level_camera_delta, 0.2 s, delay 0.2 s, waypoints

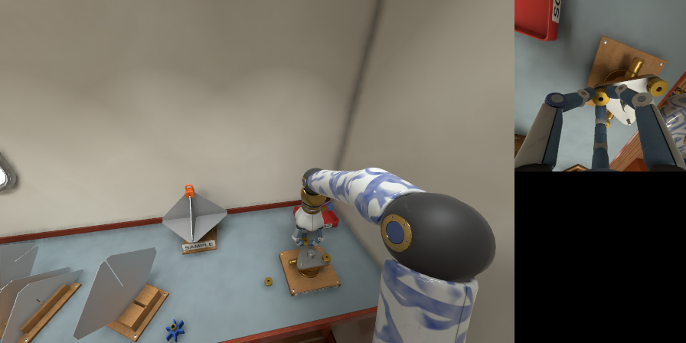R 168 566 448, 2 100 0, -1 0 -100, 19, tips 0 -17 146, 16 8 146, -14 9 146. Base. Camera 669, 0 54 84, 100 0 0

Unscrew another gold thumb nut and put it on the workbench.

R498502500500485501486t500524486i471483480m526484482 B501500500
